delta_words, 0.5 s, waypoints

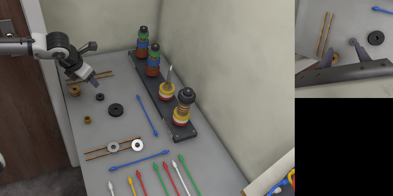R -165 660 676, 27 90 33, 77 0 -64, 60. Base. Camera 1555, 6 74 67, 100 -8 0

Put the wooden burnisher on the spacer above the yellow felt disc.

R left 67 down 19 away 9 ccw 4
